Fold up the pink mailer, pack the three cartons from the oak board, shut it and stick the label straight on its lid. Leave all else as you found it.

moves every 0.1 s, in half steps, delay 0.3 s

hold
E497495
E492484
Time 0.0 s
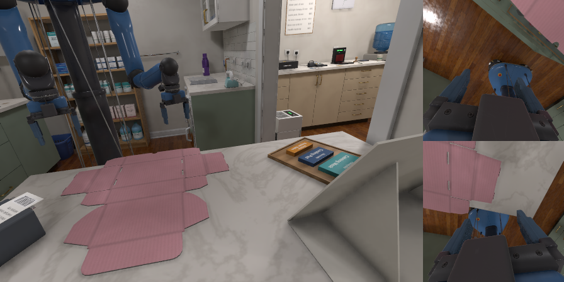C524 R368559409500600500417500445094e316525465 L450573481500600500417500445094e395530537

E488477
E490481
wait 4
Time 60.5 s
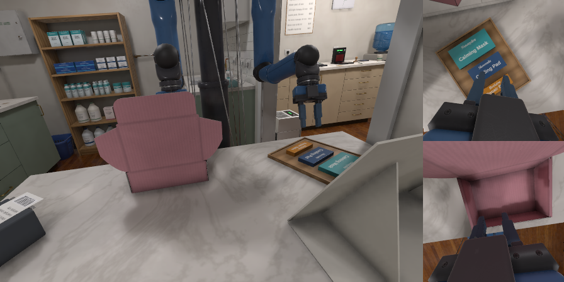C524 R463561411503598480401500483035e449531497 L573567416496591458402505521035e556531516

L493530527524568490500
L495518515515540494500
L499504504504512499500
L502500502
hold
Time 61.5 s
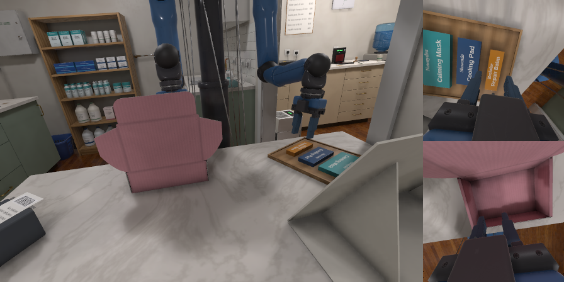C524 R463561411503598480401500483035e449531497 L570577425486598490444500583048e558530507

hold
hold
L498520502500498500500
L495542503
L497546506500498500500
L499540504
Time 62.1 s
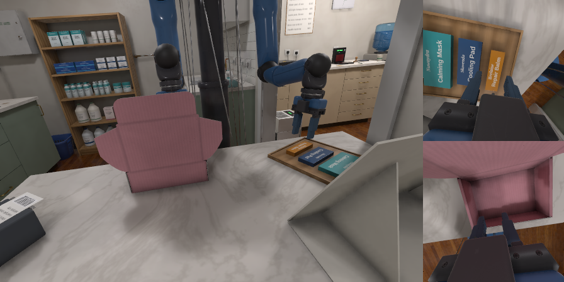C524 R463561411503598480401500483035e449531497 L570577424486598490444500583048e558530506

L500534502
L500528500
L500516500
hold
hold
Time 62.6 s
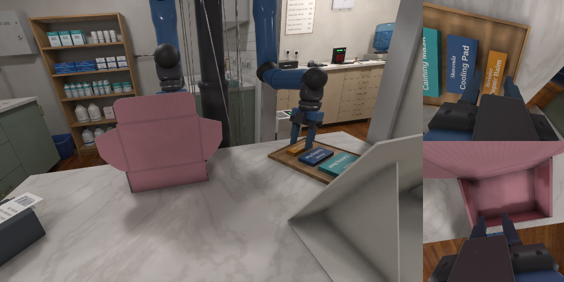C524 R463561411503598480401500483035e449531497 L570588425486598490442499582048e558531508

L500498500500498500478
hold
hold
hold
hold
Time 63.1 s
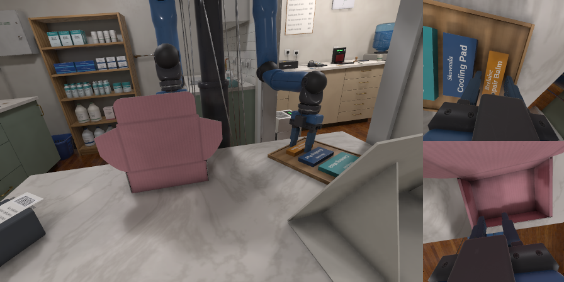C524 R463561411503598480401500483035e449531497 L570590425486598490442500581048e558531508

hold
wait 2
L500496500500500500504
L500474498
L503452494
L515458472
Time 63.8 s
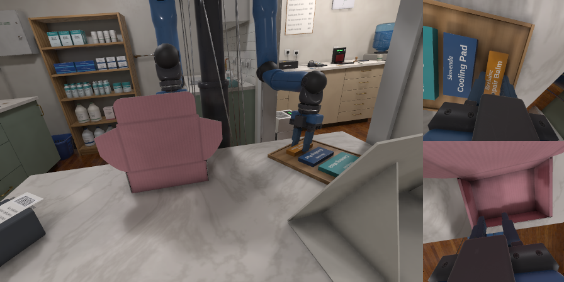C524 R463561411503598480401500483035e449531497 L570590425486599490442500581033e558531508

L527476448500498500500
L535494435
L535508437500498500500
L521520459
L509526483498498500500
